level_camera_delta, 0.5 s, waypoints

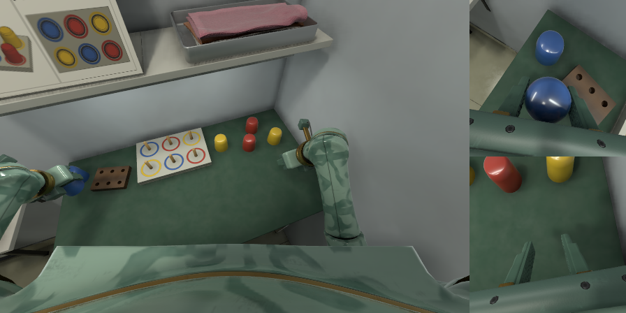R 180 504 300, -15 91 39, 94 0 35, 40. L -538 509 217, -32 86 38, 77 0 64, 53. Base. Head 0 58. Camera 605, 0 85 53, 100 0 0

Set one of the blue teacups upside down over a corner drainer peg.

R500500500 L629484637500500500496 B500500500
